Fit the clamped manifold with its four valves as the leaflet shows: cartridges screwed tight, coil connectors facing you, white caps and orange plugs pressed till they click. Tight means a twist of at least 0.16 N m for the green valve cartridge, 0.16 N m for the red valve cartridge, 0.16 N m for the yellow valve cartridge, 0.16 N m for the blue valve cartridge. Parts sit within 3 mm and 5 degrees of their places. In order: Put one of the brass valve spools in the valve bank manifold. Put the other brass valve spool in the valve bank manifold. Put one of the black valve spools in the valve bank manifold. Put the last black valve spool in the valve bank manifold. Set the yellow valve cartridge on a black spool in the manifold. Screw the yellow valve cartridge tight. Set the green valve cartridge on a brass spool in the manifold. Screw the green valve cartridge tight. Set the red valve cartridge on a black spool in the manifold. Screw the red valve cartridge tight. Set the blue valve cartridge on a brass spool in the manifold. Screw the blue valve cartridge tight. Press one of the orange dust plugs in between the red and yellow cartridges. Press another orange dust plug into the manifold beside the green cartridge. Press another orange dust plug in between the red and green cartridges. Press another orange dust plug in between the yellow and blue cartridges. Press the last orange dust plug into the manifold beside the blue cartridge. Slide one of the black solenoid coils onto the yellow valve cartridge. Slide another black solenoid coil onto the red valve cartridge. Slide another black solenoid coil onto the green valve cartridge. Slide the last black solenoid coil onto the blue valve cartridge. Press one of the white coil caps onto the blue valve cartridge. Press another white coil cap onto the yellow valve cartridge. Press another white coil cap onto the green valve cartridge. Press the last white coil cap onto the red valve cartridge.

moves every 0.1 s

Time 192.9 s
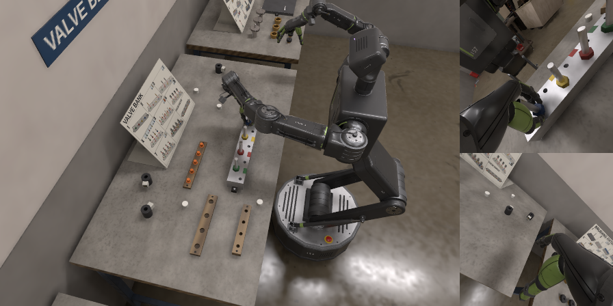C552 R577746620500600500403500524096t515488623i523606624m506606625r490540566l479539560e668732613 L522785516500600500416500555021t515471624i525436625m506434625r489457555l478458551e536729469

hold
L501498499500500500500t499487496i498507498m500512495
hold
hold
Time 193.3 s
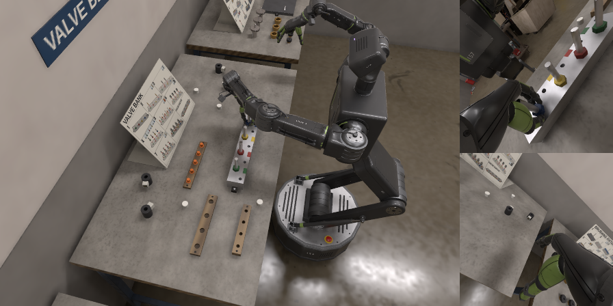C552 R577746619500600500403500524096t515488623i523606624m506606625r490540566l479539560e668732613 L522785516501600500418501558021t514471624i524437625m507434625r489457555l478458551e537728470

L501498500500497500500t500488497i499506499m499511497
L501498500500495500500t500494499i499503500m500505499
Lt500501500i500499500m500499500
L501499500500495500500t500503500i500497500m500498500
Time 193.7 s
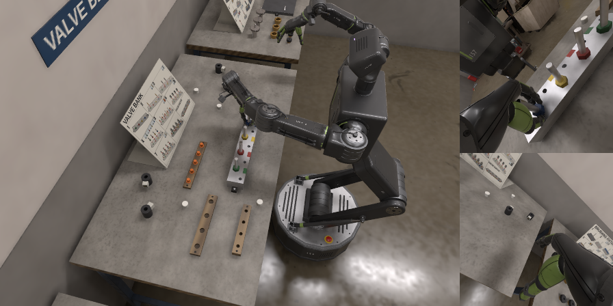C552 R577746619500600500403500524096t515488623i523606624m506606625r490540566l479539560e668732613 L522785516500600500416501555022t514472624i524436625m507433626r489457555l478458551e536729469

L501499500500477500500t500504499i500495499m500496499
L501499499500456500500t500507500i500493500m500494499r500501502l500501501e487502469
L500499498500446500500t501505500i499493500r500502506l501502505
L500498498500445500500r500501504l500502504e486500446
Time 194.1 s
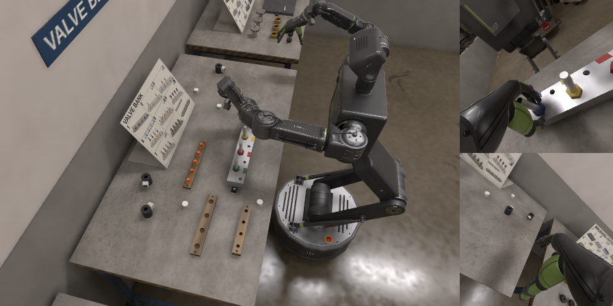C552 R577746619500600500403500524096t515488623i523606624m506606625r490540566l479539560e668732613 L522785517500600499400500503035t514478624i524428625m507427625r490458558l478459552e532730457

L501498499501445500500i499499500m499500500r501503504l501502506
L501497499501445500500r501502504e493496442
L501498499501445500500i500501500l501501504
L501498499501445500500r500500502e501484453
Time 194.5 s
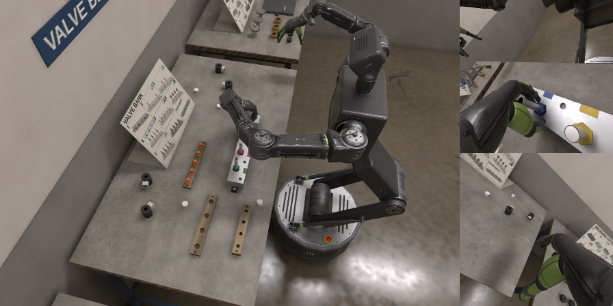C552 R577746619500600500403500524096t515488623i523606624m506606625r490540566l479539560e669731612 L522785517500600499430499429037t514479624i523427625m506427625r491461563l479461558e528728433

L502499499501451500500r500500502e504475464
L501499499501456500500e506465477
L501499500501461500500
L501499500501469500500r499499501
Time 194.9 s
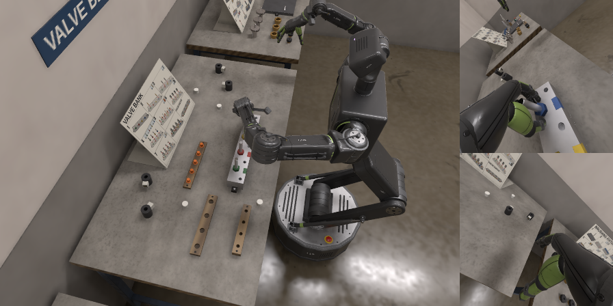C552 R577746619500600500403500524096t515488623i523606624m506606625r490540566l479539560e668732613 L522785517500600499490499401037t514479624i524427625m506427625r491461565l479461559e531714423

L501499499500475500500e508463509
L501499499500477500500
L501499499500478500500
L501499499500477500500e507477514
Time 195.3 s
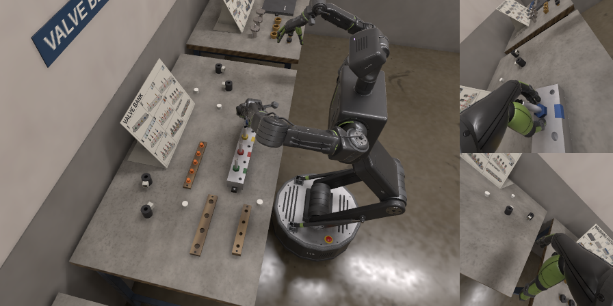C552 R577746619500600500403500524096t515488623i523606624m506606625r490540566l479539560e668732613 L522785517500600499525499403037t514479624i524427625m506427625r490460566l479461559e535698428

L501499499500475500500e500499503
L500498499501473500500e494517497
L499498499501472501500e491524497
L499498500501468501500e492521507
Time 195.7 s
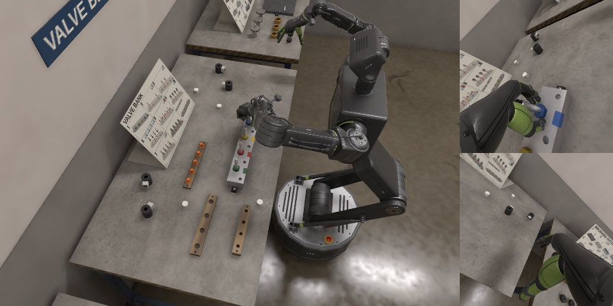C552 R577746619500600500403500524096t515488623i523606624m506606625r490540566l479539560e668732613 L522785516501600499560499420037t514479624i524427625m506427625r490460566l479461559e533703428

L499499500501458500500
L501499500500449500500
L502499500500445500500e502500550
L502500500500445500500
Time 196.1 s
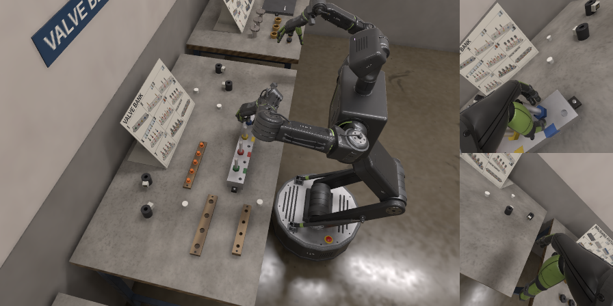C552 R577746619500600500403500524096t515488623i523606624m506606625r490540566l479539560e668732613 L522785517501600500598499478037t514479624i524427625m506427625r490460566l479461559e532706441

L501500499500445500500
L502500498500445499500e508510546
L502500498500445499500e505524538
L502499499499444499500e501548529
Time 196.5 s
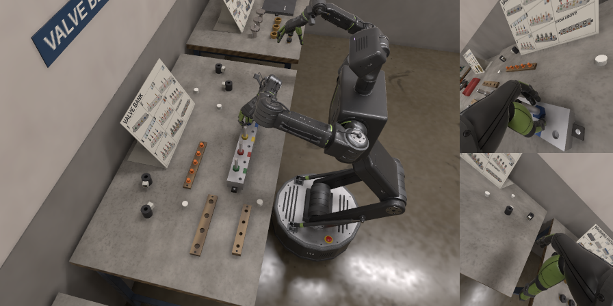C552 R577746619500600500403500524096t515488623i523606624m506606625r490540566l479539560e668732613 L522784517499600501582500557037t514479624i524427625m506427625r490460566l479461559e534712459

L502501498499445498500
L502502498499453498500
L502500499499475500500
L502499499500493500500
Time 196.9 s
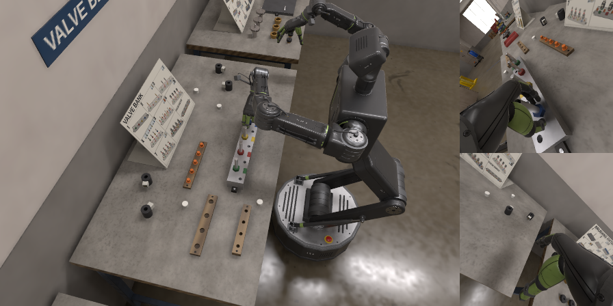C552 R577746619500600500403500524096t515488623i523606624m506606625r490540566l479539560e668732613 L522785517500600499532500595037t514479624i524427625m506427625r490460566l479461559e536724467

hold
hold
hold
hold
L501500500
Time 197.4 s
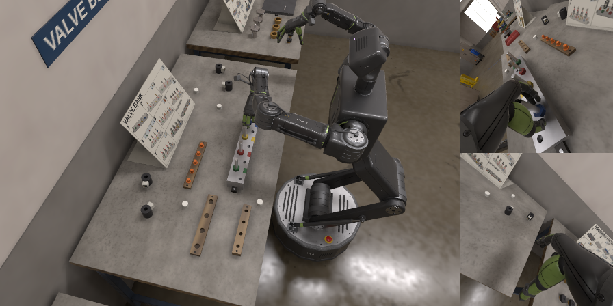C552 R577746619500600500403500524096t515488623i523606624m506606625r490540566l479539560e668732613 L522785517500600500532500595037t514479624i524427625m506427625r490460566l479461559e536724467

hold
hold
hold
L500499498500502500500t501496500i500504500m500505500
L500500498500504500500
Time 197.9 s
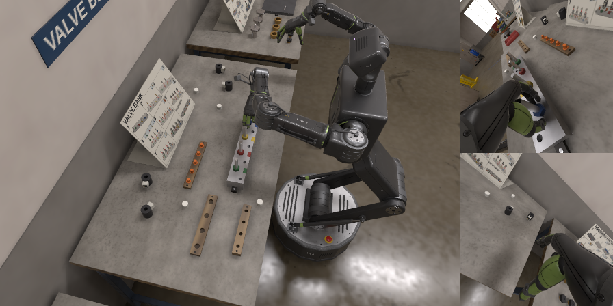C552 R577746619500600500403500524096t515488623i523606624m506606625r490540566l479539560e668732613 L522785517500600500533500594035t515478624i524428625m506428625r490460566l479461559e536724467

Li500504500m500505500
Lt500497500i500504500m500505500
Li500504500m500505500
Lt500497500i500504500m500502500
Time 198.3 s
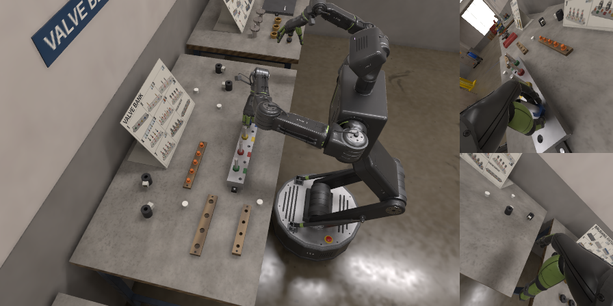C552 R577746619500600500403500524096t515488623i523606624m506606625r490540566l479539560e668732613 L522785517500600500535500594026t515475624i524433625m506434626r490460566l479461559e536724467

Lt500502500i500504500m500499499
L501499499500504500500i500504500
L500499499500523500500t500498500i500501500m500502500
L500499500501543500500t501491499i499503499m500506499r500500498l500499499
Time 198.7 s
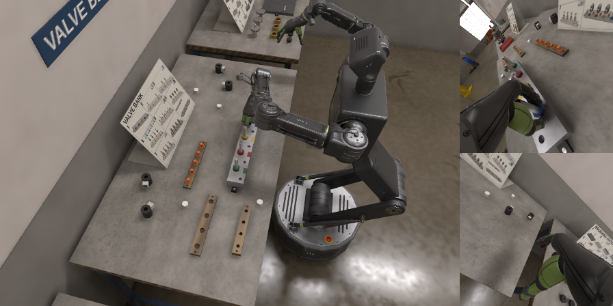C552 R577746619500600500403500524096t515488623i523606624m506606625r490540566l479539560e668732613 L522785517501600499548500588027t515476624i524436626m506433625r490460566l479461559e535723465

L500498499501553501500t501485497i499506498m500508498r500500497l501500497
L500498499501555501500t501484496i499508498m500510497l501500497
L500498499500555500500i499507498r500500497l501500497
L499498499500554500500t501483496i499508498m500509497r500500497
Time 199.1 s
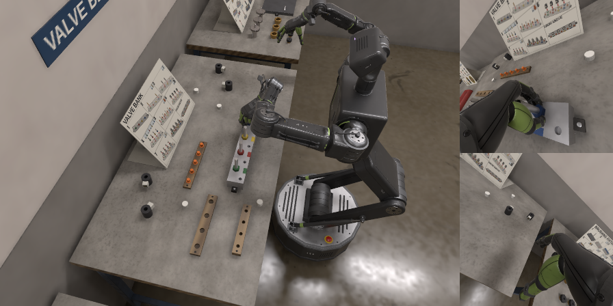C552 R577746619500600500403500524096t515488623i523606624m506606625r490540566l479539560e668732613 L522785517501600500597499525022t516473624i523437625m506435625r490460563l479461556e531717451

L499498499500555501500i499507498l500500498
L499498499500554501500t500482495r500499497l500500498e498495453
L498498499500555500500
L498498498500553500500r500499497l500499498
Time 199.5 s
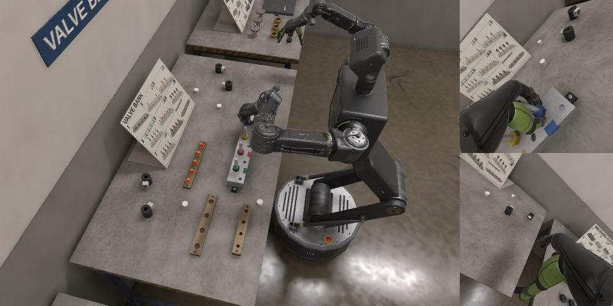C552 R577746619500600500403500524096t515488623i523606624m506606625r490540566l479539560e668732612 L523785517501600499584499445022t516474624i523437625m506436625r490459559l479461554e530716430

L498499498500546500500e503499470
L497499498500539500500
L497499498500534499500t498483495r500499498l500499499
L497499498501532499500
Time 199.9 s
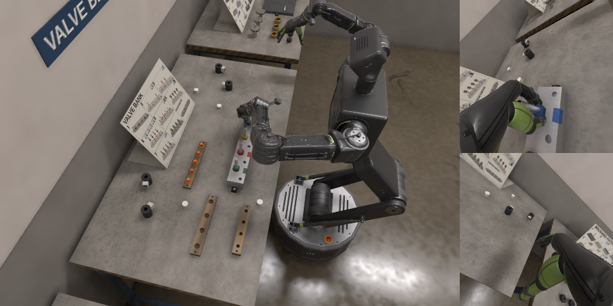C552 R577746619500600500403500524096t515488623i523606624m506606625r490540566l479539560e669731612 L523785517500600499536499407022t517473624i524437625m506436625r490459557l478460552e531715421

L497499498501531499500
L497499498500531499500t497483495r500498499l500499499e497528499
L497499498500533499500e497537502
L497499498500537499500
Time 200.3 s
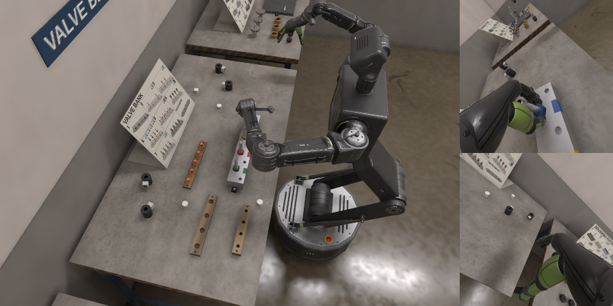C552 R577746619500600500403500524096t515488623i523606624m506606625r490540566l479539560e669731612 L523785517500600500488500401022t517472624i524435626m506436626r490457556l478458551e530725420

L498499498500541499500
L499499499500546499500t497486496i499510497
L499499499500551499500
L499499499499554499500e501505553
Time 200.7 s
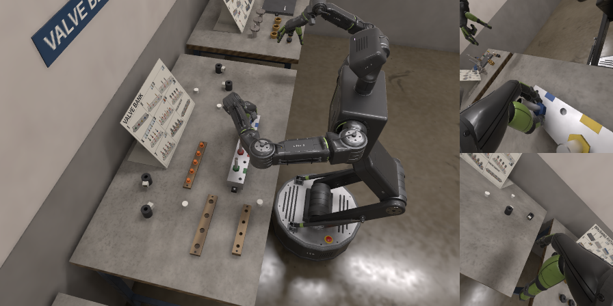C552 R577746619499600500403500524096t515488623i523606624m506606625r490540566l479539560e668732613 L522785517499600500429500430020t515470624i525434626m506436625r490457556l478458551e529734433

L500499499499555499500
L500499498499555499500t500488496i497512496
L500499498499555499500e513492559
L500499498499555499500
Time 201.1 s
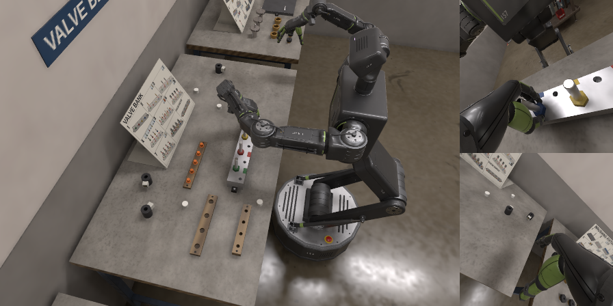C552 R577746619500600500403500524096t515488623i523606624m506606625r490540566l479539560e668732613 L522785517500600501400500506020t513470623i524435625m506436625r490457556l478458551e532733457

L500499498499554500500e517487547
Re500499500 L500498498499538500500t503488497i498511497
L499498498499517500500
hold
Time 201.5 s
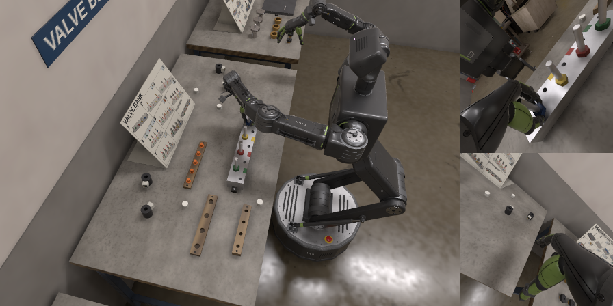C552 R578746619500600500403500524096t515488623i523606624m506606625r490540566l479539560e668732613 L522785517500600501418500557020t513470623i524435625m506436625r490457556l478458551e536730469

L499498498499500500500
hold
L500499499500500500500
hold
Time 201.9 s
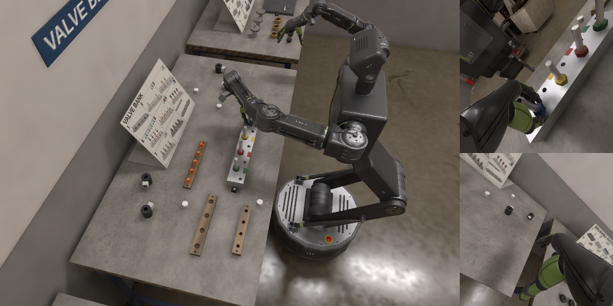C552 R577746619500600500403500524096t515488623i523606624m506606625r490540566l479539560e668732613 L522785517500600501419500558020t513470624i524435625m506436625r490457556l478458551e536729469

hold
hold
Lt504487497
L500499498499498500500t502494498i499506498m500504498
L499499498499495500500t499500500i500501500m500501500
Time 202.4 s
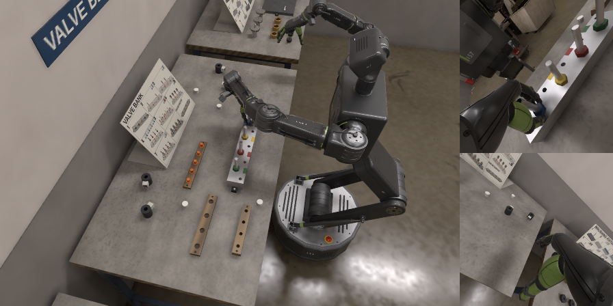C552 R577746619500600500403500524096t515488623i523606624m506606625r490540566l479539560e668732613 L522785517500600501418500557021t513471624i524435625m506436625r490457556l478458551e536729469

L499498498499495500500t500502500i500498500m500498500
Lt500504500i500496500m500496500
L500499498499486499500t501508500i499493499m500492499r500501502l500501501
L500499498500465499500t501507500i499493499m501492499r500504504l501503503
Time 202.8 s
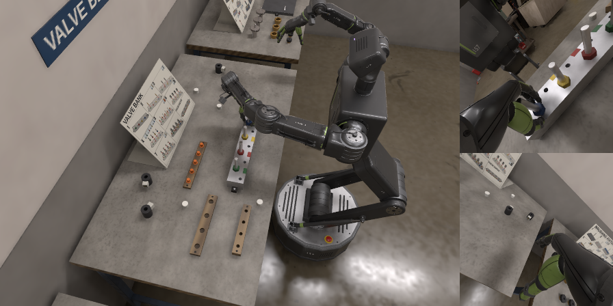C552 R577746620500600500403500524096t515488623i523606624m506606625r490540566l479539560e668732613 L522785517500600500409500542033t513476624i524429625m506429625r490457557l478459551e536730468

L501499498500450500500t502504501i500496500m501495500r500501505l500501504e485503462
L501498498500445500500i500499500m501499500r500501503l501501503
L501498499500445500500r500499505l500499504e488502445
L502498499501444499500i500501500m500501500l501501504
